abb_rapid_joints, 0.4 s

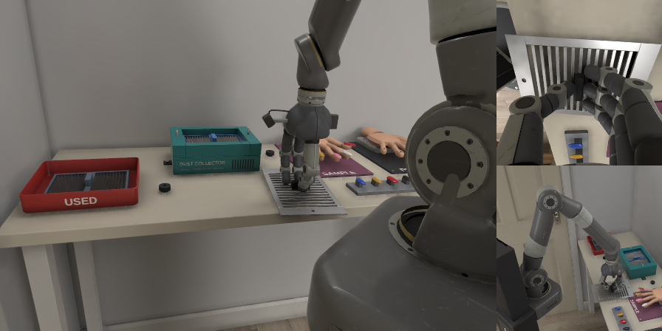R joints 20 15 -14 128 -5 43 -9, 399 -219 35, 0 0 -100, 76 -65 0, 11, tips 0 -19 176, 30 16 178, 0 16 179, -30 17 178. Torso joints 634. Base. Camera 31 415 347, 60 -71 -37, -75 -66 6
MoveAbsJ [20.0,15.3,-14.0,128.5,-4.9,42.8,-9.4], vmax, fine, tool0;
g_MoveTo 11.5;
Set_thumb [0.0,-19.0,176.2];
Set_index [30.3,15.7,177.9];
Set_middle [0.0,15.8,178.7];
Set_ring [-30.3,16.8,177.8];
Set_torso [634.0];
Set_base [0.0,0.0,0.0];

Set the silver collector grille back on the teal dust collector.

g_MoveTo 10.9;
Set_thumb [0.0,-19.9,175.4];
Set_index [30.3,8.1,178.0];
Set_middle [0.0,14.3,178.4];
Set_ring [-30.3,9.6,177.9];
